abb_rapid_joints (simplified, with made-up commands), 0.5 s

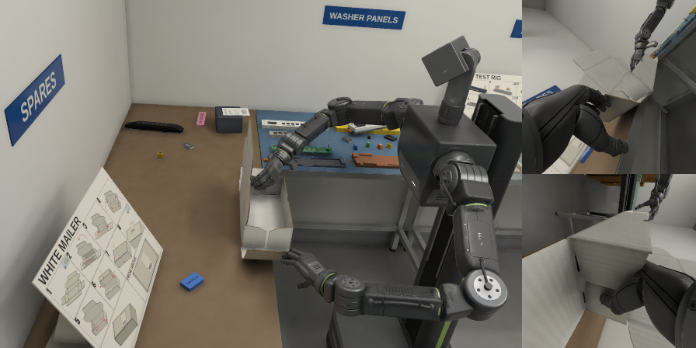R joints 60 54 -77 106 56 -23 -50, 582 -135 842, 80 2 -60, -3 100 0, 0, tips 15 35 102, 19 47 103, 7 44 102, -10 64 102, -23 65 91. L joints 6 66 -13 94 141 -48 -90, 498 307 860, 41 -49 -77, -34 70 -63, 62, tips 12 -2 105, 18 -77 105, 4 -77 105, -11 -77 102, -22 -75 91. Torso joints 637. Base. Camera 712 1240 1709, -9 -85 -51, -100 6 8
T_ROB_R: MoveAbsJ [59.6,54.5,-76.6,106.3,56.3,-22.9,-50.0], v10, fine, tool0;
T_ROB_R: g_MoveTo 0.0;
T_ROB_R: Set_thumb [14.5,35.2,102.2];
T_ROB_R: Set_index [18.5,46.6,103.2];
T_ROB_R: Set_middle [7.0,44.5,102.0];
T_ROB_R: Set_ring [-10.5,64.1,102.2];
T_ROB_R: Set_little [-23.4,65.4,91.5];
T_ROB_L: MoveAbsJ [6.2,66.1,-13.3,94.5,141.0,-47.5,-90.0], v10, fine, tool0;
T_ROB_L: g_MoveTo 62.4;
T_ROB_L: Set_thumb [12.4,-2.0,104.6];
T_ROB_L: Set_index [18.1,-77.4,105.3];
T_ROB_L: Set_middle [3.8,-76.6,104.8];
T_ROB_L: Set_ring [-10.6,-77.0,102.3];
T_ROB_L: Set_little [-22.4,-75.4,91.5];
Set_torso [636.6];
Set_base [0.0,0.0,0.0];

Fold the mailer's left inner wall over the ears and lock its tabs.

T_ROB_R: MoveAbsJ [58.0,54.2,-74.5,107.2,51.8,-24.4,-46.7], v20, fine, tool0;
T_ROB_R: Set_thumb [21.0,54.3,92.4];
T_ROB_R: Set_index [17.7,41.1,101.1];
T_ROB_R: Set_middle [4.7,33.4,95.4];
T_ROB_R: Set_ring [-10.4,63.9,102.2];
T_ROB_R: Set_little [-23.4,65.7,91.5];
T_ROB_L: MoveAbsJ [14.9,64.7,-17.2,97.0,138.9,-50.8,-82.4], v150, fine, tool0;
T_ROB_L: g_MoveTo 63.4;
T_ROB_L: Set_thumb [12.5,-1.8,104.6];
T_ROB_L: Set_index [18.7,-79.2,104.9];
T_ROB_L: Set_middle [3.9,-76.8,104.6];
T_ROB_L: Set_ring [-10.7,-77.5,102.3];
T_ROB_L: Set_little [-23.1,-78.1,90.3];
Set_base [0.0,0.1,0.0];
